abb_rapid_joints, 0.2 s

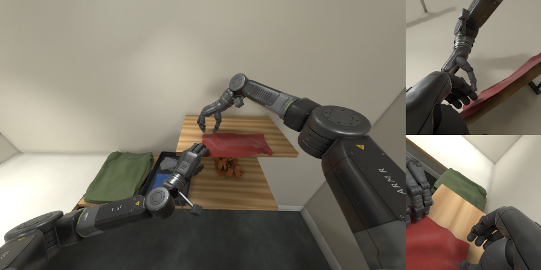R joints 100 14 -96 45 134 -72 -59, 591 -27 374, 0 6 -100, 7 100 6, 30, tips 15 24 124, 21 69 126, 4 70 125, -12 69 122, -28 72 110. L joints 46 39 -74 124 -39 -48 87, 467 -3 315, 75 -43 -50, -43 25 -87, 55, tips 15 -11 125, 21 -81 126, 4 -82 125, -12 -82 122, -27 -81 111. Torso joints 399. Base. Head 0 35. Camera 80 1 707, 81 0 -58, 0 -100 0
T_ROB_R: MoveAbsJ [100.4,13.7,-96.1,44.8,133.5,-72.2,-59.3], vmax, fine, tool0;
T_ROB_R: g_MoveTo 30.4;
T_ROB_R: Set_thumb [14.8,24.0,124.2];
T_ROB_R: Set_index [20.7,69.1,125.6];
T_ROB_R: Set_middle [3.6,69.6,125.0];
T_ROB_R: Set_ring [-12.4,69.5,121.8];
T_ROB_R: Set_little [-27.8,71.8,109.6];
T_ROB_L: MoveAbsJ [45.7,38.6,-74.0,124.4,-38.6,-48.1,86.5], vmax, fine, tool0;
T_ROB_L: g_MoveTo 55.4;
T_ROB_L: Set_thumb [15.1,-11.2,124.7];
T_ROB_L: Set_index [21.2,-81.5,125.6];
T_ROB_L: Set_middle [3.8,-81.8,125.2];
T_ROB_L: Set_ring [-12.5,-82.5,121.5];
T_ROB_L: Set_little [-26.5,-81.2,111.2];
Set_torso [398.9];
Set_base [0.0,0.0,0.0];
Set_head [0.1,35.4];

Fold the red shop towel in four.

T_ROB_R: MoveAbsJ [100.4,13.8,-96.2,45.0,133.5,-72.1,-59.2], vmax, fine, tool0;
T_ROB_R: g_MoveTo 30.6;
T_ROB_R: Set_thumb [15.0,24.0,124.2];
T_ROB_R: Set_index [20.9,69.5,124.8];
T_ROB_R: Set_middle [3.5,69.8,125.0];
T_ROB_R: Set_ring [-12.3,68.7,121.7];
T_ROB_R: Set_little [-27.9,72.0,109.6];
T_ROB_L: MoveAbsJ [46.1,38.6,-74.1,124.6,-37.5,-48.4,86.1], vmax, fine, tool0;
T_ROB_L: g_MoveTo 53.6;
T_ROB_L: Set_thumb [15.1,-13.8,124.7];
T_ROB_L: Set_index [21.2,-78.9,125.6];
T_ROB_L: Set_middle [3.8,-79.3,125.2];
T_ROB_L: Set_ring [-12.5,-80.0,121.5];
T_ROB_L: Set_little [-27.5,-85.5,109.3];
Set_base [0.0,-0.2,0.0];
